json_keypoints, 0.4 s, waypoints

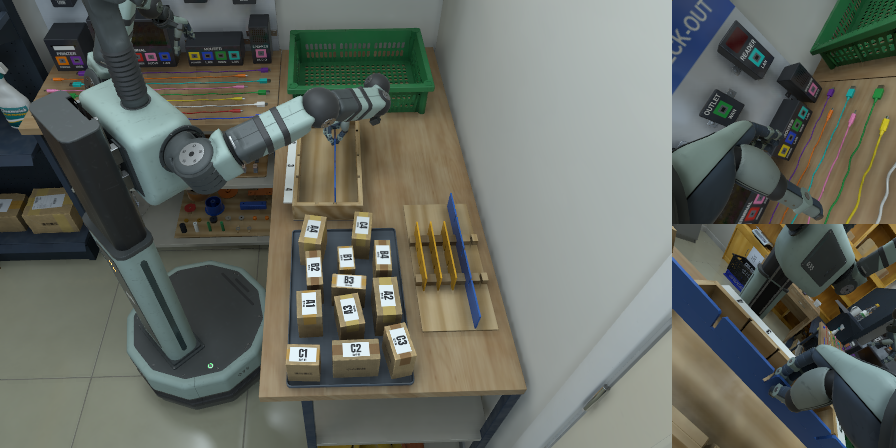R 499 -199 104, -13 0 -99, -72 68 10, 0, tips 12 34 103, 19 45 105, 5 44 105, -8 32 49. L 399 390 200, 1 0 -100, -88 -47 -1, 81, tips 13 10 103, 18 -89 104, 3 -89 105, -11 -90 102. Base. Camera -297 -1030 1098, 45 46 -77, 72 -69 0
{"right": {"points": [514.8, -199.4, 222.9, 506.2, -206.1, 102.9, 491.7, -192.4, 104.9], "thumb": [12.4, 34.3, 103.4], "index": [19.4, 44.6, 105.1], "middle": [5.3, 44.4, 104.8], "ring": [-8.3, 32.1, 49.4]}, "left": {"points": [397.8, 389.9, 319.6, 354.4, 366.0, 199.3, 443.2, 413.3, 200.0], "thumb": [12.6, 10.3, 103.3], "index": [17.7, -89.0, 104.3], "middle": [3.4, -89.5, 105.3], "ring": [-10.6, -90.1, 102.1]}, "base": [0.0, 0.0, 0.000]}

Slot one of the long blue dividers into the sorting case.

{"right": {"points": [513.1, -201.3, 213.1, 506.0, -206.3, 93.0, 491.3, -192.4, 95.0], "thumb": [18.3, 66.3, 82.9], "index": [15.7, 27.1, 95.8], "middle": [3.5, 27.3, 93.9], "ring": [-8.3, 32.0, 49.3]}, "left": {"points": [397.7, 390.1, 319.6, 354.3, 366.2, 199.3, 443.1, 413.5, 199.9]}, "base": [-0.1, -0.1, 0.000]}
